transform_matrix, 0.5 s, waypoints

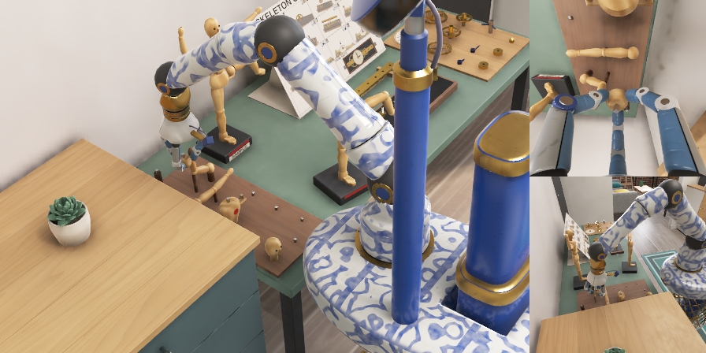R 628 48 892, 12 -7 -99, 51 86 0, 27, tips 0 -23 145, 18 11 145, -18 11 145. Base. Camera -543 1024 2121, 52 -55 -65, -77 -63 -8
matrix: -0.853 0.507 0.122 0.628 0.502 0.862 -0.070 0.048 -0.141 0.002 -0.990 0.892; gripper: 0.027; thumb: 0.000 -0.023 0.145; index: 0.018 0.011 0.145; middle: -0.018 0.011 0.145
base: 0.000 0.000 0.000

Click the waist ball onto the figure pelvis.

matrix: -0.936 0.328 0.126 0.502 0.324 0.945 -0.048 -0.082 -0.135 -0.004 -0.991 0.968; gripper: 0.013; thumb: 0.000 -0.011 0.140; index: 0.002 0.001 0.136; middle: -0.002 0.002 0.136
